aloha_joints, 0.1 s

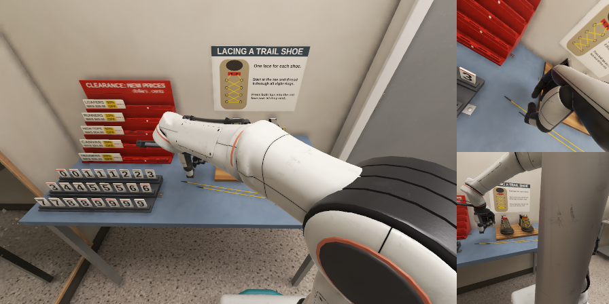R joints -41 2 108 -51 58 50, 532 299 85, -1 -1 -100, 99 -11 -1, 4, tips 24 48 154, 25 85 157, 9 61 105, -14 57 94, -30 56 84. Torso joints 309. Base. Camera 26 159 587, 78 1 -63, 2 -100 0
[-0.712, 0.032, 1.888, -0.884, 1.009, 0.866, 0.03, 0.024, 0.048, 0.154, 0.025, 0.085, 0.157, 0.009, 0.061, 0.105, -0.014, 0.057, 0.094, -0.030, 0.056, 0.084, 0.309, 0.000, 0.000, 0.000]

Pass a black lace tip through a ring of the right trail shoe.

[-0.747, 0.104, 1.872, -0.938, 1.019, 1.010, 0.02, 0.025, 0.048, 0.154, 0.025, 0.085, 0.157, 0.009, 0.061, 0.105, -0.014, 0.058, 0.094, -0.030, 0.056, 0.084, 0.309, 0.000, 0.000, 0.000]
